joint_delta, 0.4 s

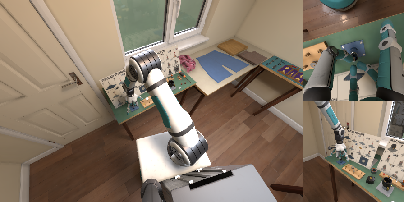R joints -23 48 100 0 31 -16, 552 207 65, 0 0 -100, 79 62 0, 17, tips 0 -16 133, 98 -32 141, 10 13 133, -10 13 133, -94 -31 142. Torso joints 772. Camera 12 171 906, 53 -14 -84, -24 -97 0

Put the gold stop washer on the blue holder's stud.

R556469525498507121501t500500500i513496490m500501500r500501500l482495488
